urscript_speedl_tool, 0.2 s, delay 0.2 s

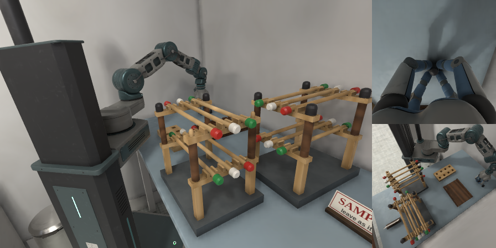R 75 409 1224, 0 100 0, 91 0 -41, 20, tips 0 -19 158, 21 0 158, 0 20 158, -21 0 158. Base. Camera 431, -4 37 93, 100 10 0

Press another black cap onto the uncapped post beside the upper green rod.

speedl(in_tool([-0.008, 0.006, -0.042, 0.00, 0.00, 0.00]), a=5)
rq_move(250)
set_thumb([0.000, 0.041, -0.022])
set_index([-0.041, 0.000, -0.028])
set_middle([0.000, -0.060, -0.033])
set_ring([0.043, 0.000, -0.030])
set_base([0.000, 0.000, 0.00])
